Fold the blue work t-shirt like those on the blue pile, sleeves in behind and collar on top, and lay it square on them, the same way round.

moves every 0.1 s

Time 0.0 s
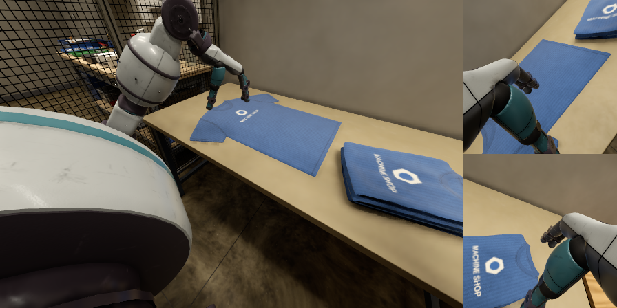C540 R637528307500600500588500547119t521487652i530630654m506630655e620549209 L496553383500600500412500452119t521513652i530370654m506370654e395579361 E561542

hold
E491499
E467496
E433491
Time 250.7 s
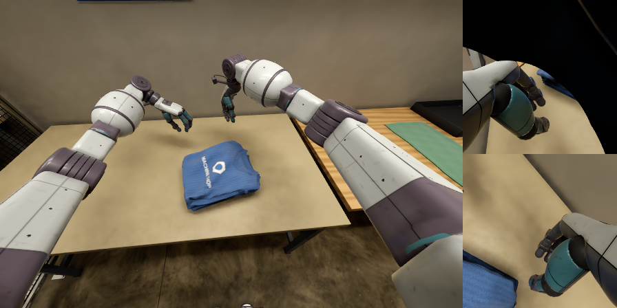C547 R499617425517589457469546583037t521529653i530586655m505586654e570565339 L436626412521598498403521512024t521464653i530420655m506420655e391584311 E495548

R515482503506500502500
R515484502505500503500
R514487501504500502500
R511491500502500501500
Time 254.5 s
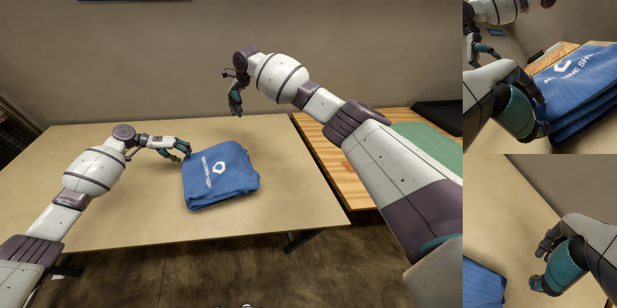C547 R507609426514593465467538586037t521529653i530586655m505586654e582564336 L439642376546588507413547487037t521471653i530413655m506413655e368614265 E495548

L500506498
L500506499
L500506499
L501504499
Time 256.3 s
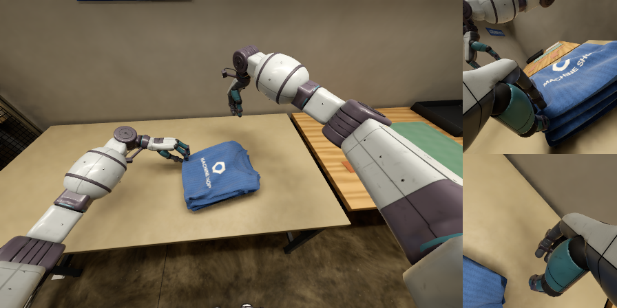C547 R507609426514593465467538586037t521529653i530586655m505586654e582564336 L440644376546588507413547487010t522460654i530429655m506429655e369615265 E495548

L501499500t500494500i500505500m500506500
Lt500494500i500506500m500506500
L501499501t499493499i500506499m500507499
Lt499493499i500507499m500506499
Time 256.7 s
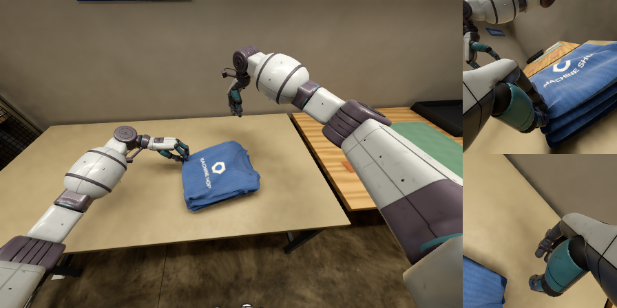C547 R507609426514593465467538586037t521529653i530586655m505586654e582564336 L441643376546588507413547487000t522455654i530434655m505435655e369615265 E495548

Lt499493499
L500500500t500494499i500504499
Lt500489497i500507498m501505498
Lt501485495i500510496m501506497
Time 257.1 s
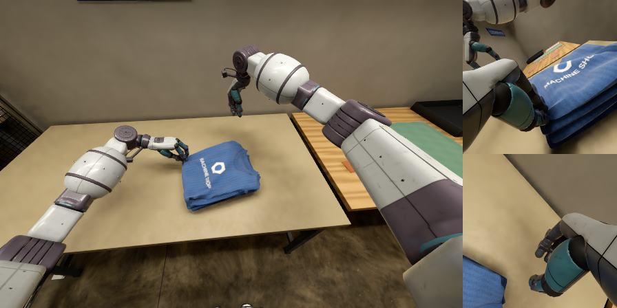C547 R507609426514593465467538586037t521529653i530586655m505586654e582564337 L441643376546588507413547487000t522455654i530436655m506438655e369615265 E495548

Li499509497
hold
hold
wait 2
Lt501483495i500510496
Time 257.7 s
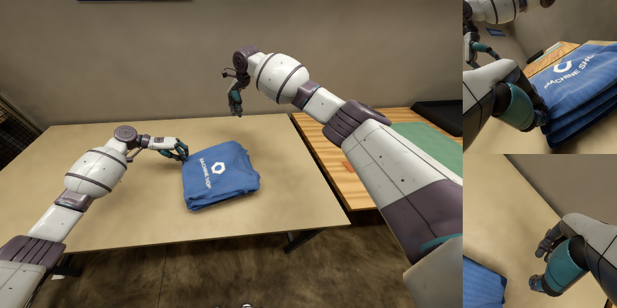C547 R507609426514593465467538586037t521529653i530586655m505586654e582564337 L441643376546588507413547487000t522454654i529437655m506439655e369615265 E495548

Lt502476492i499515494m501507496
L499500500t502472490i499518493m501509496
L498501500m501509495
L496501499
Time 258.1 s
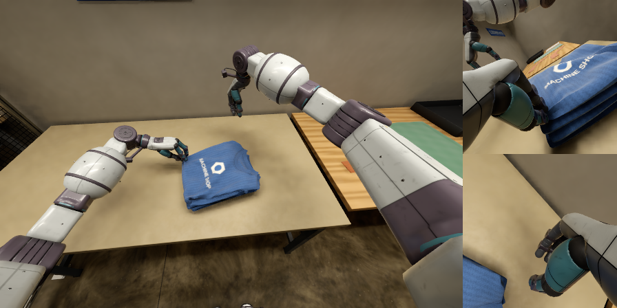C547 R507609426514593465467538586037t521529653i530586655m505586654e582564337 L440643376546588507413547487000t522454654i530438655m506439655e369614265 E495548

L494501499t502472489
L493501500i498517493
L494502500
L494502500
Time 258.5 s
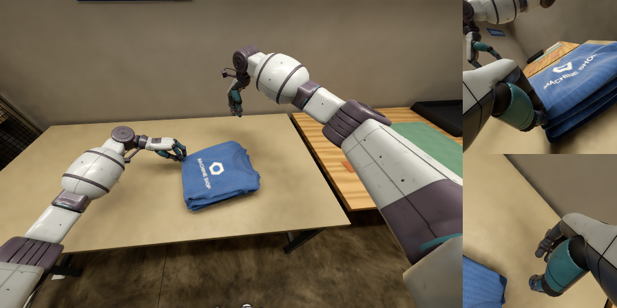C547 R507609426514593465467538587037t521529653i530586655m505586654e582564337 L438644376547588507413547487000t520454654i525438654m506439655e368614264 E495548

L494501500
L494500500
L496501500
hold
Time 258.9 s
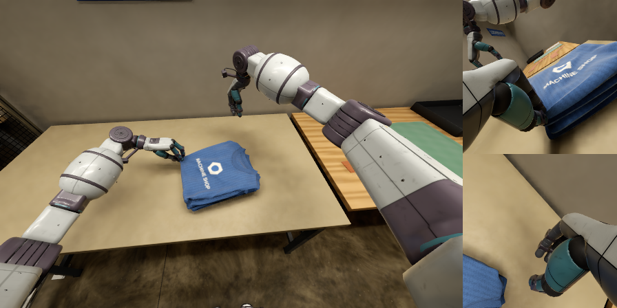C547 R507609426514593465467538587037t521529653i530586655m505586654e582564337 L436644376547588507413547487000t520454654i526438654m506438655e368614264 E495548

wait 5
Lt503477492i503513495m500505497
Lt502493496i503498499m499493498
Lt501508499i502483500m500489498
Lt500512499i501481500m500481501
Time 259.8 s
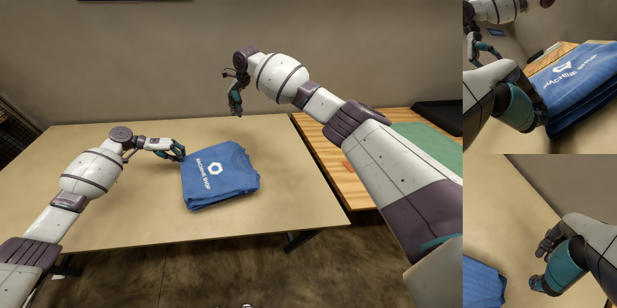C547 R507609426514593465467538586037t521529653i530586655m505586654e582564336 L436644376546588507413547487001t521454653i529433655m506432653e368614264 E495548

Lt500515500i502481499m500483501
Lt500507500i501492500m500491501
Li500499500
hold
hold
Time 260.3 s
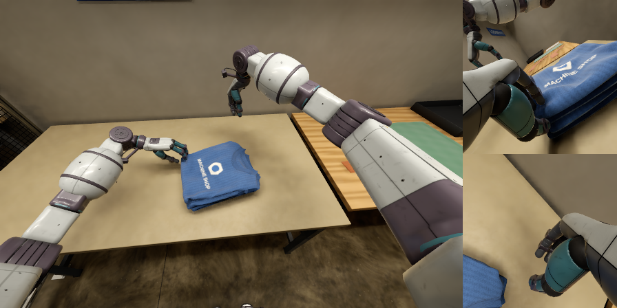C547 R507609426514593465467538586037t521529653i530586655m505586654e582564337 L436644376546588507413547487029t521467653i530417654m506417654e368614264 E495548

hold
L500499500
L500498500
L500498500
L500498500
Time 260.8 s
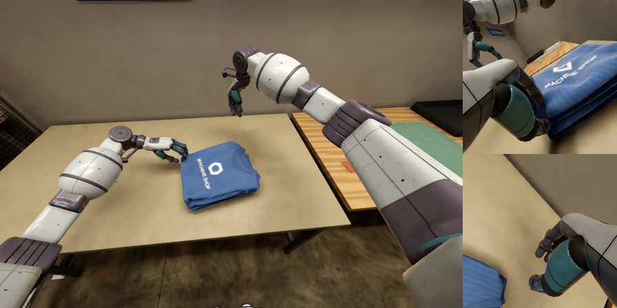C547 R507609426514593465467538586037t521529653i530586655m505586654e582564336 L436643376546588507413547487029t522467653i530418654m506418654e367614264 E495548

L500498500
hold
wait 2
L499498500t500502500i500497500m500498500
L499496499t500506500i500494500m500494500
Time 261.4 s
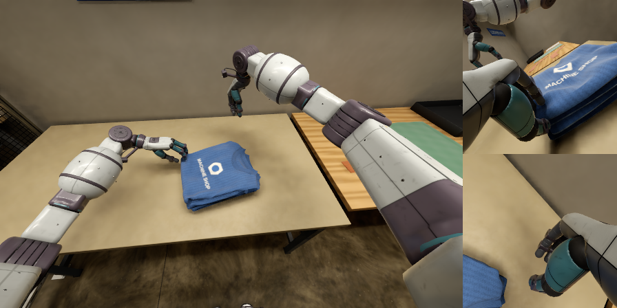C547 R507609426514593465467538586037t521529653i530586655m505586654e582564336 L436643376546588507413547487029t522467653i530417654m506417655e367614264 E495548

L497491499t500509500i500491500m500491500
L496488499t500511500i500490500m500489500
L494482500t500510500i500490500m500490500
L492480501500500501500
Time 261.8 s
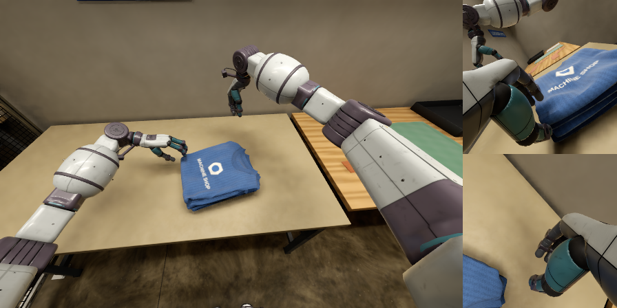C547 R507609426514593465467538586037t521529653i530586655m505586654e582564336 L434639376546588507413547487050t521477653i530407655m506406655e366612264 E495548

L490478503500501503500e491485506
L489478504499501505500
L488479505499501506500
L488480505499502506500
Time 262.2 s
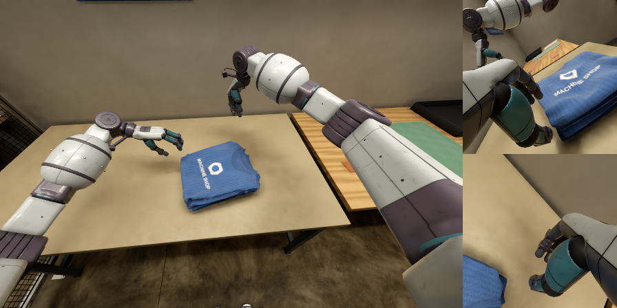C547 R507609426514593465467538587037t521529653i530586655m505586654e582564337 L430630377542591506410542487059t521482653i530402654m506402655e362606267 E495548

L487480506499502505500
L486480506499501505500
L486481506499501507500
L486482507499502508500
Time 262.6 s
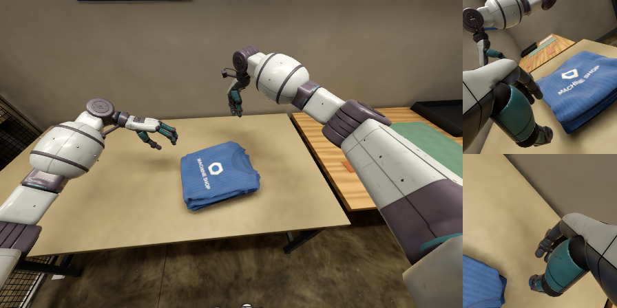C547 R507610426514593465467538586037t521529653i530586655m505586654e582564336 L424622379534594504407535489059t521482653i530402654m506402655e360599272 E495548

L486482507499502509500
L486483507499502509500
R500500500 L487485506499501507500
L490488506499501505500
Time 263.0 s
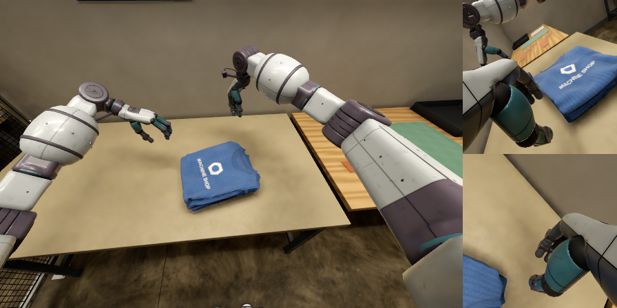C547 R507610426514593465467538586037t521529653i530586655m505586654e582564336 L417615382523597503403523491059t521482653i530402654m506402655e359592277 E495548

L493493504500501504500
L496495502
L498498500500500501500
hold
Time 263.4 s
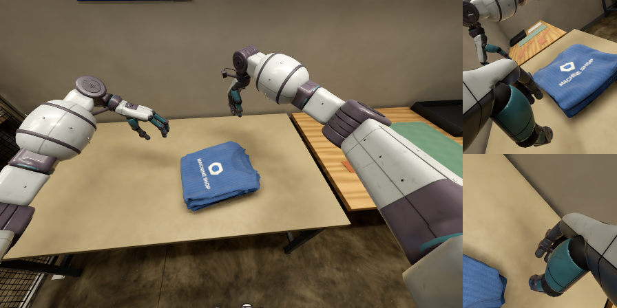C547 R507609426514593465467538586037t521529653i530586655m505586654e582564337 L414612383518598502402518492059t521482653i530402654m506402655e359590279 E495548

hold
hold
R503499499501500500500t500496500i500504500m500504500 L500499499t500503500i500497500m500497500
R506497497t500493500i500507500m500507500 L498498497500499500500t500507500i500494500m500494500
R513495494502498501500t500490500i500510500m500510500 L496495492500498501500t500510500i500491500m500491500
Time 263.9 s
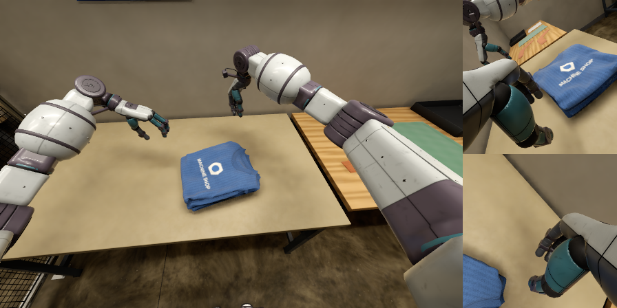C547 R508609425514593466467537587044t521526653i530590655m505590654e584564336 L414612383518598502402518491065t521485653i530399654m506399655e359590278 E495548

R519492491503497502500t500489500i500511500m500511500e528500491 L494492488500498501500t500511500i500490500m500489500
R526490488504496503500t500489500i500511500m500511500e536500487 L493490484500497500500t500511500i500489500m500489500e486494484
R530488486505495503500t500489500i500511500m500511500e540501484 L492489482500497500500t500511500i500489500m500489500
R531488485505495503500t500489500i500511500m500511500e540502482 L491488481499496500500t500511500i500489500m500489500
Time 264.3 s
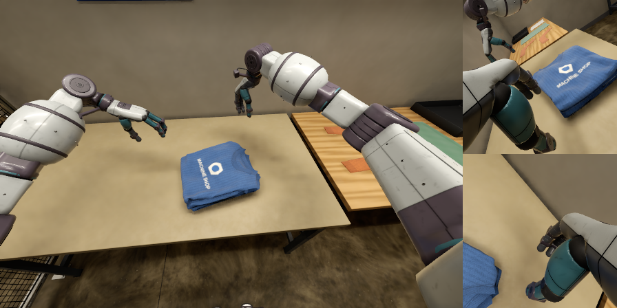C547 R518605421513595473461530587071t521513653i530604655m505604654e598564331 L411608377517599503402517487093t521498653i530385655m506385655e353588272 E495548

R531488485504495503500t500489500i500511500m500511500e539501481 L490488481499496500500t500511500i500490500m500489500
R531487486504495503500t500489500i500510500m500510500 L490488482500496499500t500510499m500490499
R531488485504495503500t500489500i500510500m500510500 L490489482500497499500t500508499i500495500m500492500
R531488485504495503500t500489499i500508500m500511500 L491487481500497500500i500495499m500495500
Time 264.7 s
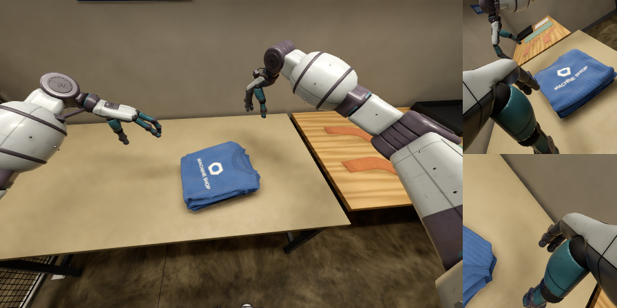C547 R531600415511598481453522586100t521498653i530618655m505618654e614565322 L407603369517598504403518482119t521512652i530374654m506372654e347585263 E495548

R531487486505495503500t500489499i500506500m500511500 L491487481499496500500
R531488485505495503500t500491499i500505500m500509500 L490488481499496500500
R530488486504495504500i500506499 L490489482499497500500
R527490488503496503500 L492489484500497500500
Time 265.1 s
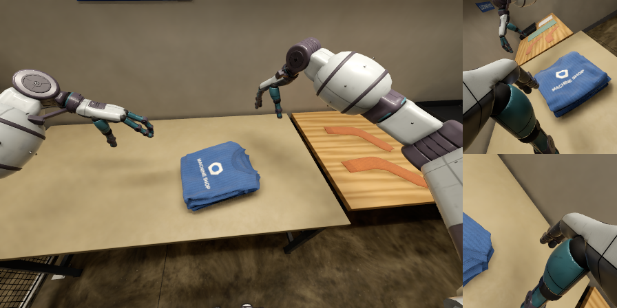C547 R543595409507599489446513583119t521486652i530627654m505630654e628565312 L403597361516599504404517477119t521514652i530370654m506370655e341582255 E495548

R522492490503497502500 L493492487500497500500
R515494493502498501500 L495495491
R509497496501498501500i500501500 L497497495
R504500499
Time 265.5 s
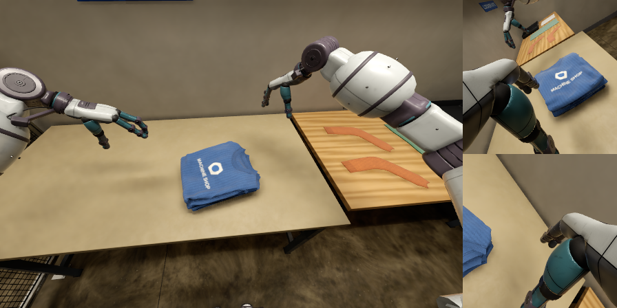C547 R550592406505600494443508581119t521486652i530629654m505630654e634564306 L401595357516599505405517474119t521514652i530370654m506370655e339579250 E495548

L499500500
hold
hold
L500500500500499500500
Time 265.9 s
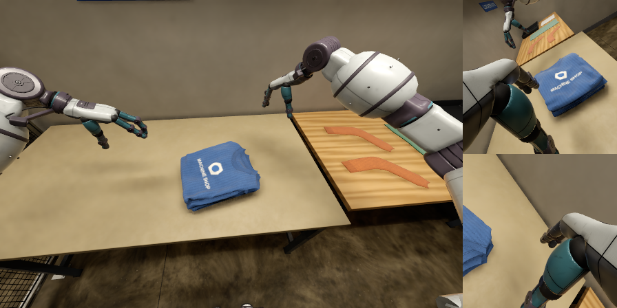C547 R550592406505600493442508581119t521486652i530628654m505630654e635564305 L401595357516599505405517474119t521514652i530370654m506370655e339579249 E495548

hold
hold
hold
hold
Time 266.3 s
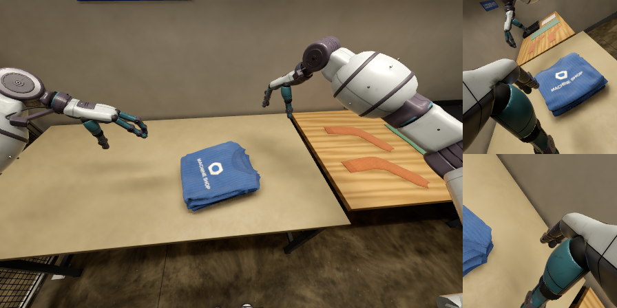C547 R550592406505600493442508581119t521486652i530628654m505630654e635564306 L401595357516599505405517473119t521514652i530370654m506370655e338579249 E495548

hold
hold
hold
hold
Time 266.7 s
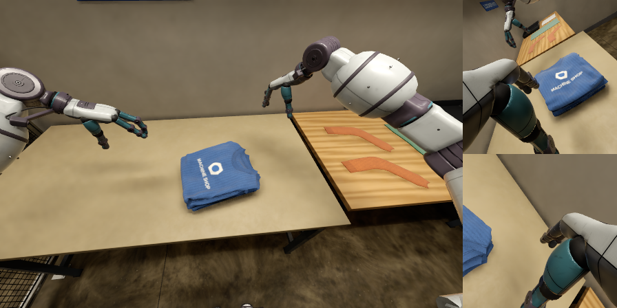C547 R550592406505600493442508581119t521486652i530628654m505630654e635564306 L401595357516599505405517473119t521514652i530370654m506370655e339579249 E495548

done
